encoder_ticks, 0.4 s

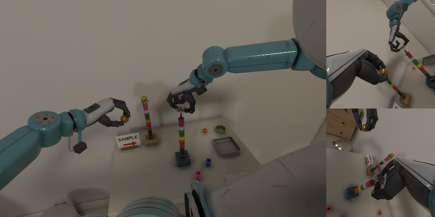R joints 110 2 -97 79 83 -53 33, 525 130 286, 1 0 -100, 65 76 1, 18, tips 17 24 106, 17 69 108, 6 45 64. L joints 137 96 -133 110 151 -31 -70, 486 338 313, 43 -44 -79, -56 56 -62, 17, tips 15 -30 124, 24 -62 125, 5 -63 125. Torso joints 280. Base. Camera 23 213 635, 84 -3 -55, -9 -99 -9
3301,2070,941,2942,2993,1446,2429,18,17,24,106,17,69,108,6,45,64,3607,3135,539,3304,3761,1696,1256,17,15,-30,124,24,-62,125,5,-63,125,280,0,0,2048

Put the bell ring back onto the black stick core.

3296,2070,938,2944,2989,1448,2431,4,16,26,105,17,65,107,6,45,63,3606,3135,539,3304,3760,1696,1256,3,15,-43,121,23,-55,123,6,-57,123,280,0,0,2048
